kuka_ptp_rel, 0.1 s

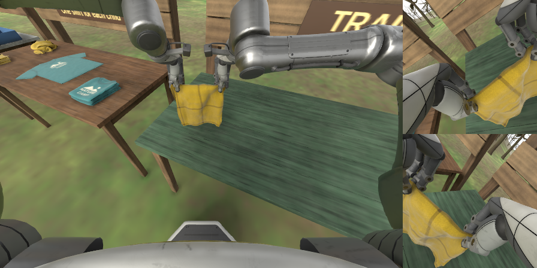R joints 92 56 -72 128 66 -83 86, 598 -68 1037, 0 0 -100, 99 14 0, 0, tips 17 39 135, 26 53 135, 10 55 136, -11 52 131. L joints 112 60 -93 106 -98 63 -113, 598 89 1037, 0 0 -100, -99 14 0, 0, tips 17 -42 134, 27 -56 136, 4 -57 136, -11 -52 131. Torso joints 622. Base. Head 0 50. Camera 133 1 1316, 64 0 -77, 0 -100 0

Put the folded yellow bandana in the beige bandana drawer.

L: GRIP(0.4)
SET_base({forward -2.3, left -3.8, turn_left -0.10})
